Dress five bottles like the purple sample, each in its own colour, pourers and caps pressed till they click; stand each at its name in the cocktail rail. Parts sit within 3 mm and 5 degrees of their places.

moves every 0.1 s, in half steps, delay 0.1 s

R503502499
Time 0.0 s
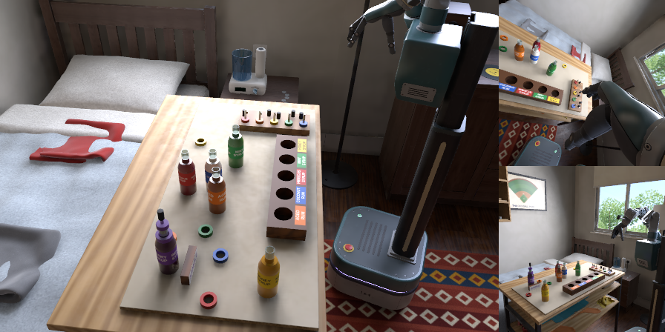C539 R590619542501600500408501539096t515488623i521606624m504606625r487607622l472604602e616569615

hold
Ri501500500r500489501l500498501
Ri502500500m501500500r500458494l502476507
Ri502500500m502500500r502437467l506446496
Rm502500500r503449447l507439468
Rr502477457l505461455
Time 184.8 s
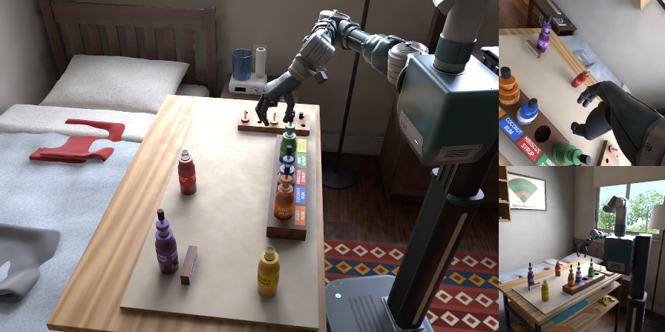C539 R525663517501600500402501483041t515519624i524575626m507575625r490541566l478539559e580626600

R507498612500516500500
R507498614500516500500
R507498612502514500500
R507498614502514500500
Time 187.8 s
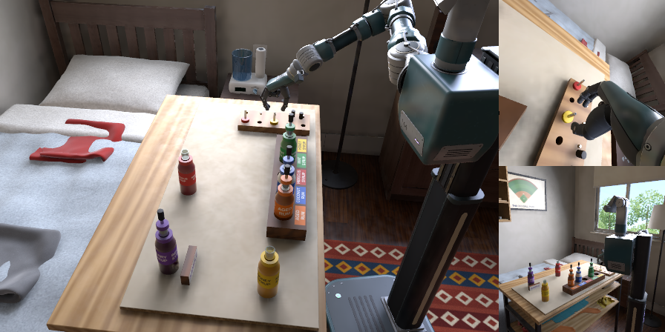C539 R529702592501600499402501521041t515519624i524575626m507575625r490541566l478539559e624617605

R499516496
R501532496
R502544498
R502550498
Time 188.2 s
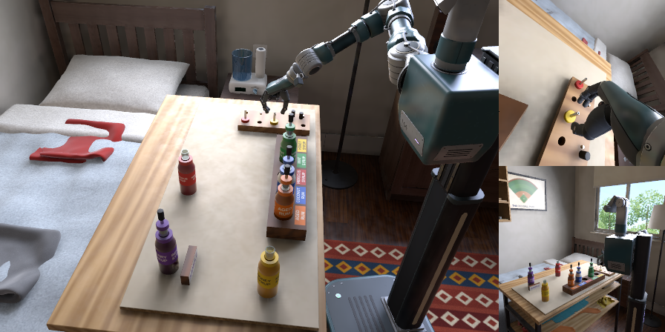C539 R529707592501600499402501521041t515519624i524575626m507575625r490541566l478539559e622618605

R502548498
R501538496
R502524498
R502512498
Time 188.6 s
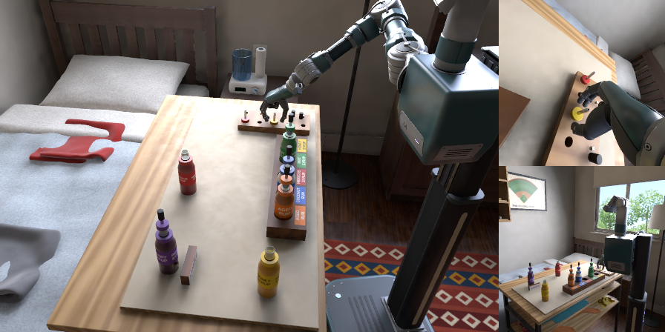C539 R528715592501600499402501522041t515519624i524575626m507575625r490541566l478539559e618620605

R502508498t500503500i500497500m500497500
Rt500505500i500494500m500495500
R502504498m500495500
Rt500504500i500494500m500495500
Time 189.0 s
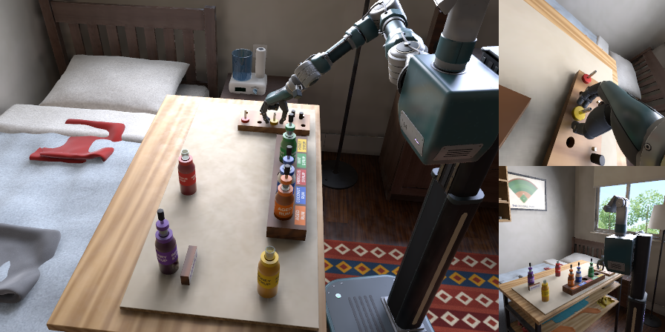C539 R529715592501600499402501522033t515523624i524570626m507570625r490541566l478539559e617620605

Rt500504500m500496500
Rt500504500
Ri500498499m500498499
Rt500507498i499495498m500496498r500500498l501500499
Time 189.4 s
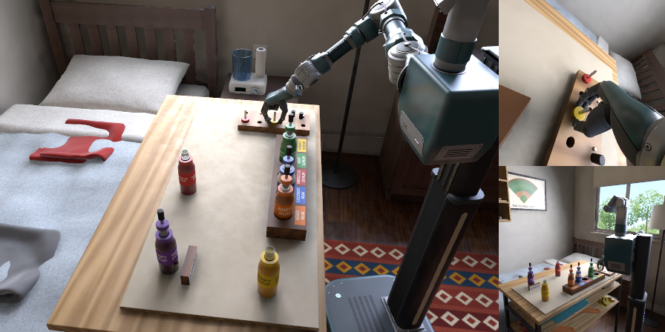C539 R529715592501600499402501522026t515526625i524566625m507567625r490541566l478539559e617620605

R502490498t501512496i499493498m499493497r500500497l501500497
R502478498t501514496e520496499
R502460498t501513497i499494499r500500497l501500497
R501444496t501512497r500500497l500500498
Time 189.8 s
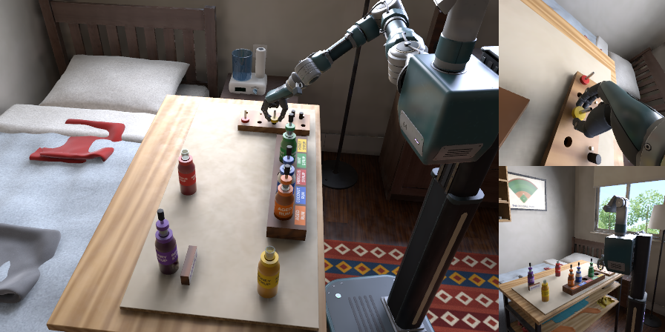C539 R528711592501600499402501522023t515528624i524565625m506566624r490541563l479539556e620620605

R502424498l500500498
R501406496500496500500i499493498r500500497l500500498
R502394498e545480491
R501390496500496500500r500501497l500501498
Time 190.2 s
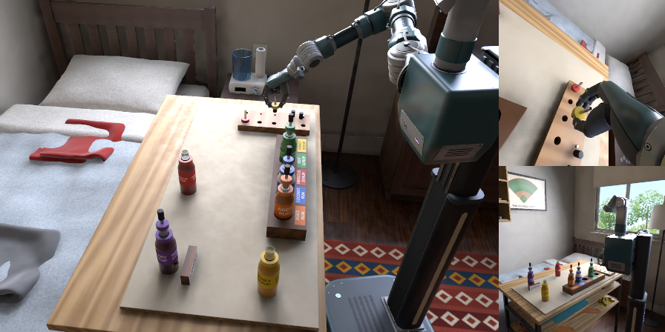C539 R528692592501600500402501520023t515528624i523565625m506566624r490540560l479539554e628615604

R501388492500496500500
R500390486500496500500
R499396466500496500500t500512497r499501498l500501499
R498406446500494500500e494508501
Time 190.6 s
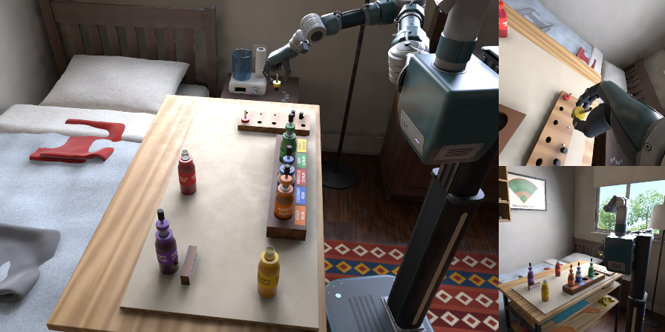C539 R528670589501600500402501517023t515528624i523565625m506566624r490542558l479541552e633613602

R496426422500490500500
R494448406500488500500
R494472394500486500500
R495490387500486500500
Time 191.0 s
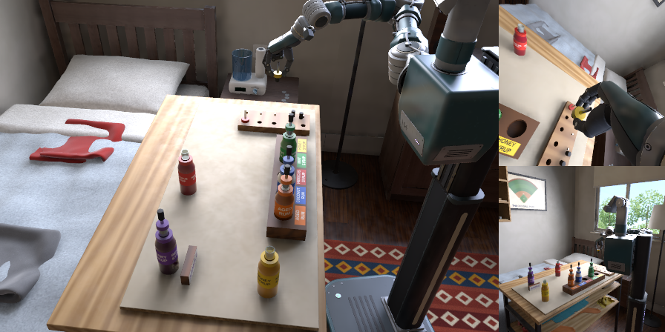C539 R527658571501600500400501509023t515528624i523565625m506566624r490542557l478541551e626615604

R495500385500486500500
R494504384500488498500
R494506384500488498500
R495508385500488500500
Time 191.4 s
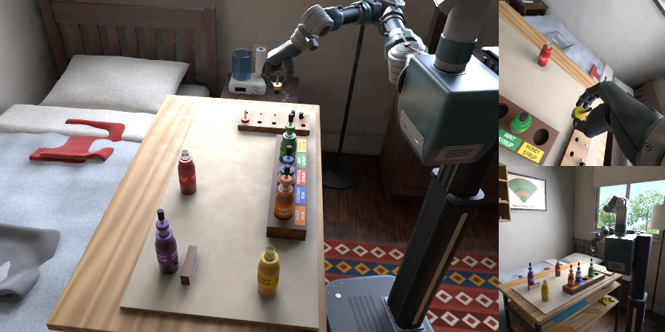C539 R526658548501600501400501500023t515528624i523565625m506566624r490542557l478541551e609618606

R497508385500488500500
R497506385498488500500
R496506383498488500500e371530463
R497506385500490500500e369524449
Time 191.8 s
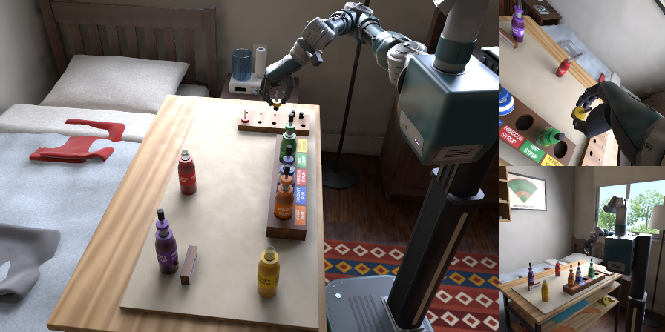C539 R525659524501600500400501492023t515528624i523565625m506566624r490542557l478541551e583626601

R497506385500490500500
R497506385500488500500
R497506385500488500500
R499506385500488500500
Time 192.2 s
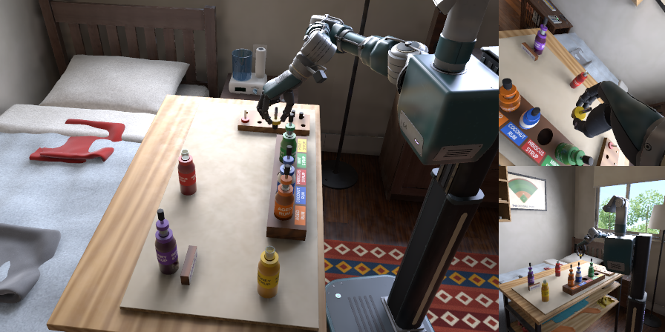C539 R524660501501600500401501484023t515528624i523565625m506566624r490542557l478541551e557631585

R498506383500488502500e406506401
R499506385500488502500e417502395
R497506385500488500500e429500393
R497508387500490500500e439502394
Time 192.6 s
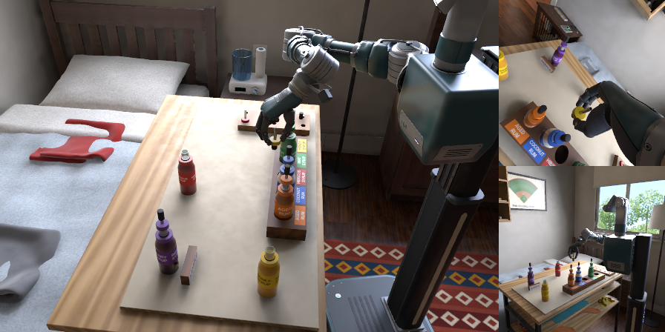C539 R523661478501600501403501476023t515528624i523565625m506566624r490542557l478541551e539633564

R497504385498490502500e450498394
R499506385498488500500e460498395
R499506385498488500500e468496396
R497506387500488500500e474494399
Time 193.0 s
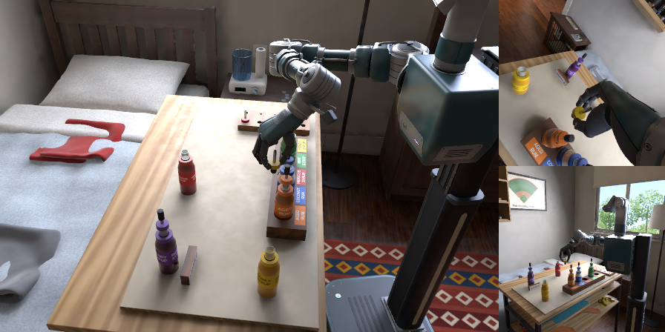C539 R522662454501600501405501468023t515528624i523565625m506566624r490542557l478541551e530633542

R497506387500488502500e481496402
R497506385498488502500e488492405
R499512387498484500500
R497516389498482500500
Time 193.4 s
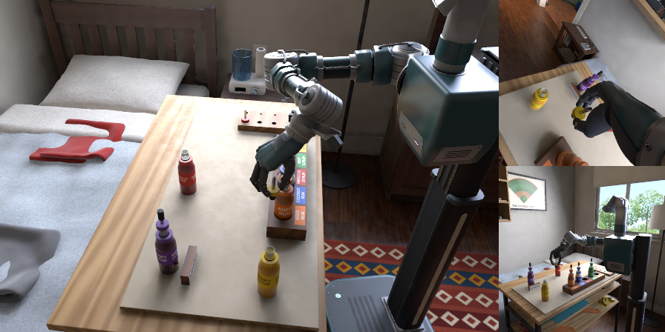C539 R521663431501600501409501459023t515528624i523565625m506566624r490542557l478541551e527632521

R497526397
R498536409
R501542437498498500500
R501540467
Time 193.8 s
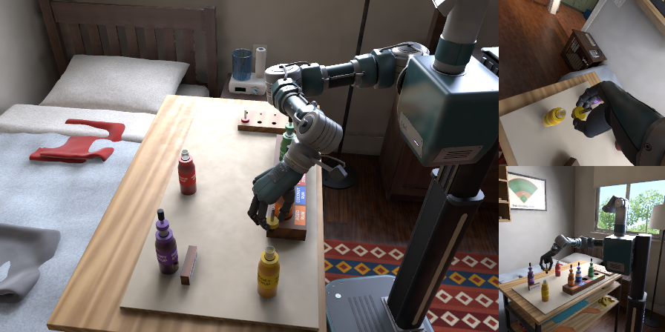C539 R520670413501600501411501454023t515528624i523565625m506566624r490542557l478541551e529635506

R500528490
R502516500
R502506500500500502500
R502504500
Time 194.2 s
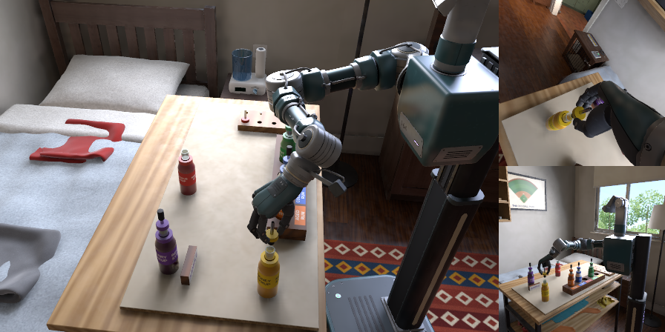C539 R520673411500600500411500454023t515528624i523565625m506566624r490542557l478541551e529637505

hold
hold
Rm501495499r500501499l500501499
hold
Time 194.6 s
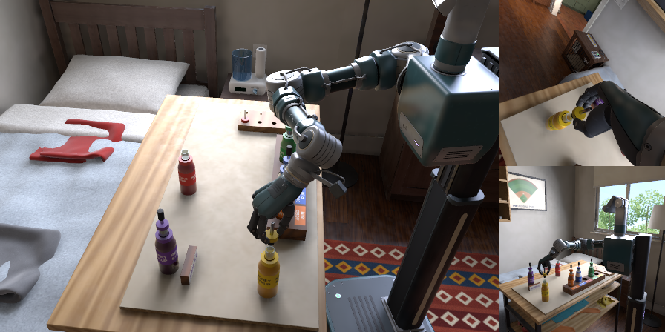C539 R520673411500600500411500454023t515528624i523565625m506566625r490542556l478541551e529637505

R502500502
hold
R502500502
hold
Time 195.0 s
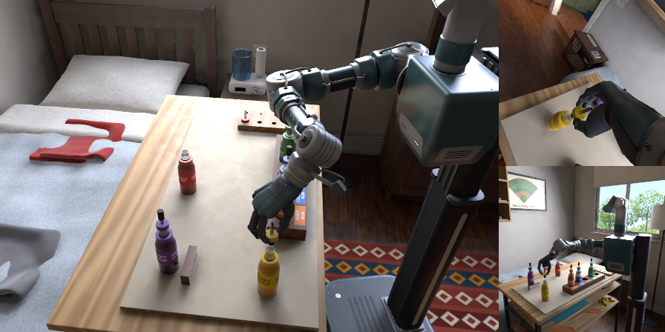C539 R520673412500600500411500454023t514528624i523565625m507566625r490543556l478542551e529637505

hold
R502502500
R502506500
R502514500
R502524498e500500500
R502528498
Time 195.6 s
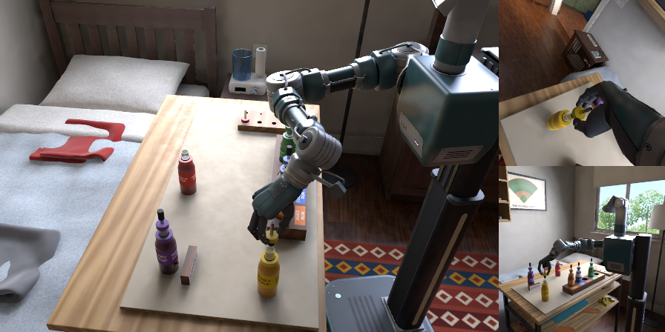C539 R520676412500600500411500454023t514528624i523565625m507566625r490543556l478542551e529638505

R502530500
R504530499
R504526499
R504518499
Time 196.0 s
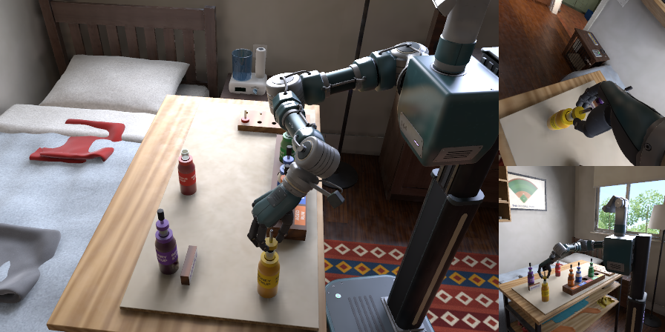C539 R520681411500600500411500454023t514528624i523565625m507566625r490543556l478542551e530641505

R502510500
hold
hold
hold
R504496499t501506499i500497499m500497499
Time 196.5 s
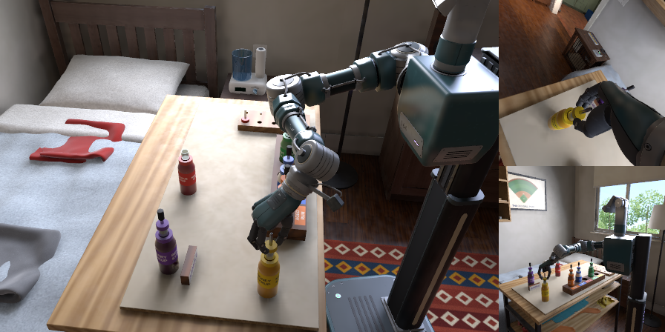C539 R520682411500600500411500454023t514528624i523565625m507566625r490543556l478542551e530641505

R504490501t501500500i500499500m500499500
R502486502t500499500i500501500m500501500
R500488502t500499500i500502500m500502500
R502492500t500498500i500503500m500503500
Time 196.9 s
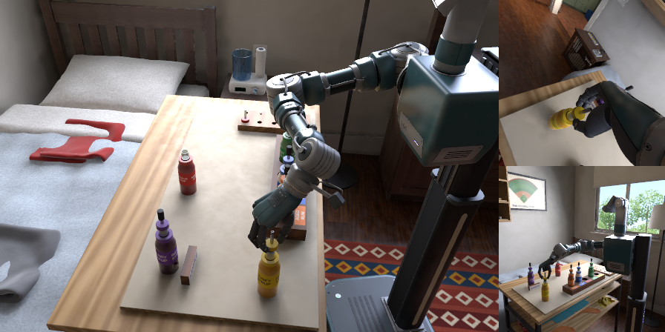C539 R520680412500600500411500454026t515526624i524566625m507567625r490543556l478542551e529640506

R502496500t500502500i500499500m499498500r500497510l501497509
R502498500t501507499i500496500m499495499r500498509l501497508
R502498500t501512498i499494499m499493498r500499504l501499504
Rt500503500i500497500m500497500r500500503l500500503
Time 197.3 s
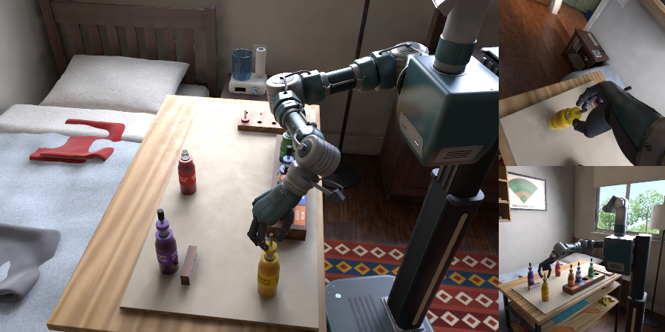C539 R520679412500600500411500454020t515529624i524565625m506565625r490540564l479539558e529640506

R502502500t500501501i500496500m500497501
R502504500m500497501
R502506500t500502501i500496500m500496500
R502512500t500504500i500497500m500496500
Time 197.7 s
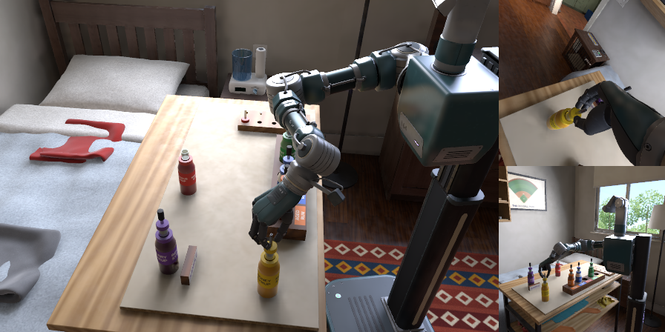C539 R520679412500600500411500454013t515532624i524560625m506560625r490540566l478539560e529640506

R504520499t500502500i500499500m500499500
R504528499t500507498i499497499m500496499r500500499l501500498
R504538501t500501500i500501500m501500500r501500500l501500500
R505546503t500505499i500499500m500498500r500500499l500500499
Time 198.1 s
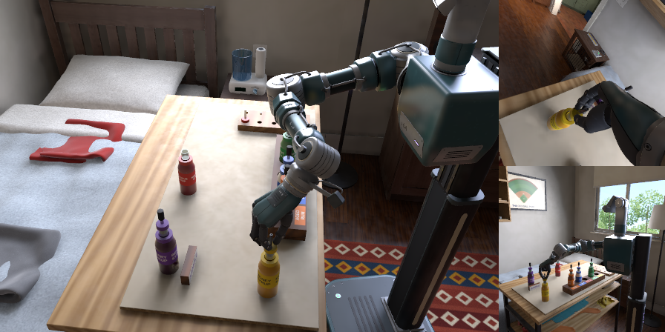C539 R520681412499600499411499454007t515535624i523557624m506556624r490540566l479539559e530642506

R505552503t501510497i500497499m500497499r500500497l500500498
R505552503505500495500t501512496i499495499m500496499
Rr500500497l501501497
R505552503r500500497
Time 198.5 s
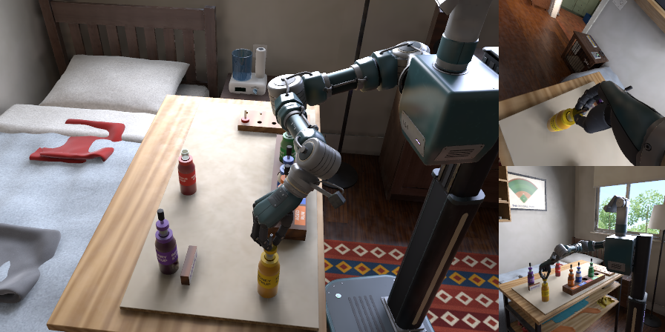C539 R520681412498600498411497454005t515536624i523557624m506554624r490540563l479540557e530642506

Rl501501498
R505550503r500500497l500500498
R505538503
R505526503r500501497l500500498e500496498
R504512501e498490500
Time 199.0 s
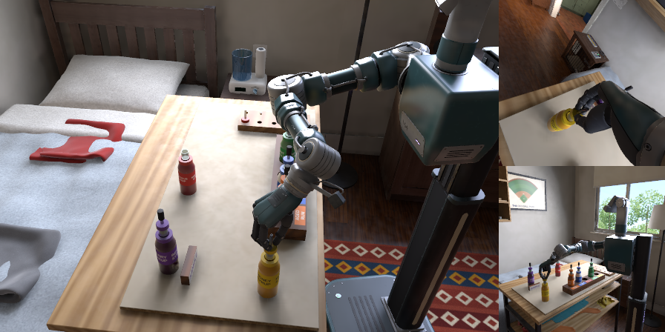C539 R520681411499600498411498454005t515535624i523557624m506554624r490540559l479540554e530642506

R504502501l500500498e498488498
R504496501t501508498i500498500m500501500r500500501l500500501
R504490501t500501500i501503501m500504501r500500504l500500503
R504480499t500494501i501507501m500508501r500499504l500499503
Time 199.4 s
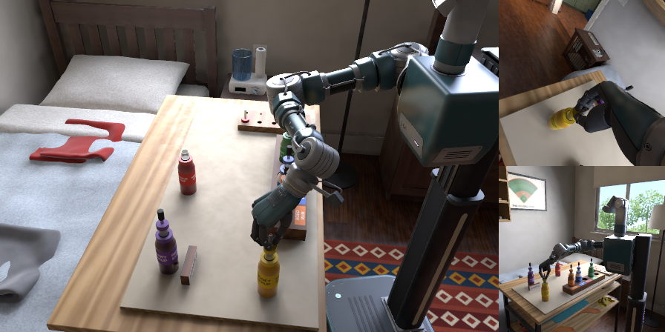C539 R520680412501600500411501454002t515539623i523556625m506556624r490541559l478540554e529640506

R504470499t500491501i500507501r500499507l500499506
R504454499
R502440502t500497500r500501503
R504434516r500501501
